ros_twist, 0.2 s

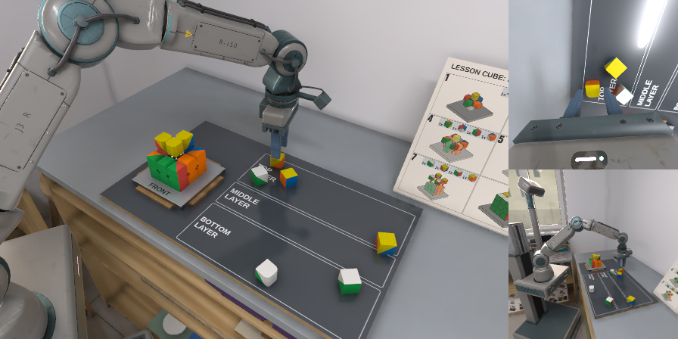R 646 182 849, 1 0 -100, -71 -71 -1, 39. Camera 325 -404 1351, 31 70 -65, 92 -40 1

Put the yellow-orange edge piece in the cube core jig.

twist: {linear: {x: -0.004, y: 0.007, z: -0.083}, angular: {x: 0.00, y: 0.00, z: 0.00}}
gripper: {position: 0.039}
